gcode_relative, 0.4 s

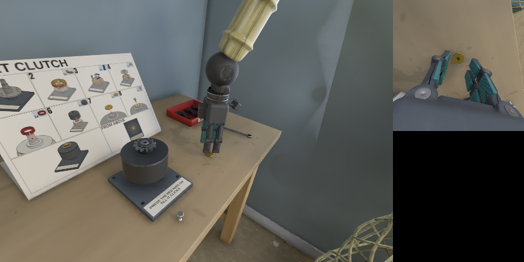R 640 -396 50, 0 0 -100, 5 100 0, 44. Camera 804 76 375, -20 -84 -50, -98 18 10

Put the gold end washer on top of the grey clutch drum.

G91 G1 X-3.0 Y-1.9 Z-2.2
